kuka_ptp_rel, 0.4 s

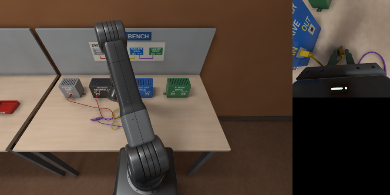R joints -21 62 90 122 -49 -38, 493 48 26, 18 -62 -76, -96 -28 0, 26. Torso joints 537. Base. Head 0 48. Camera -89 1 777, 67 0 -74, 0 -100 0

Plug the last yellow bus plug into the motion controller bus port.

PTP_REL {A1 0.12, A2 0.21, A3 0.00, A4 -0.08, A5 0.35, A6 0.14}
